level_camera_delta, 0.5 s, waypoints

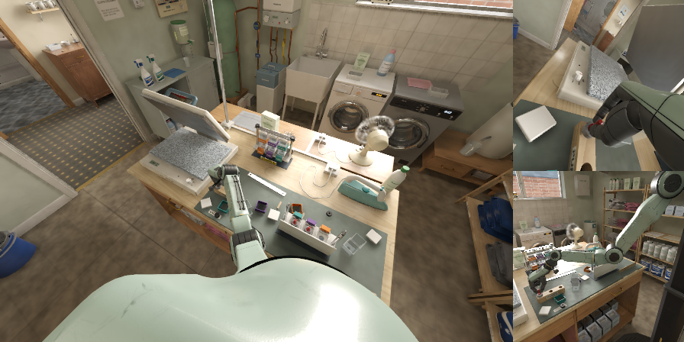R -227 848 601, -5 100 7, -64 -8 77, 0, tips 21 44 148, 23 67 150, 8 54 76, -13 52 68. Base. Camera 944, 0 78 63, 100 0 0

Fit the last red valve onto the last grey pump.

R501503499501500501501t502512496i502485495m500500500r500500500 B500500500
